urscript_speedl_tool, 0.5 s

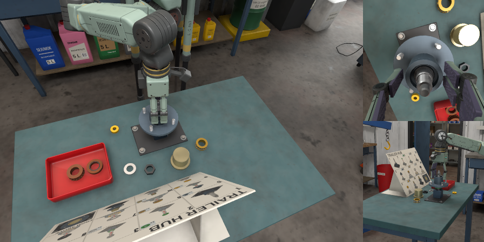R -34 500 403, 1 100 -1, 12 -1 -99, 68. Base. Camera 642, 6 81 58, 100 -7 0

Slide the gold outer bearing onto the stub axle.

speedl(in_tool([0.014, 0.006, -0.122, 0.03, -0.01, 0.00]), a=5)
rq_move(137)
set_base([0.000, 0.000, 0.000])
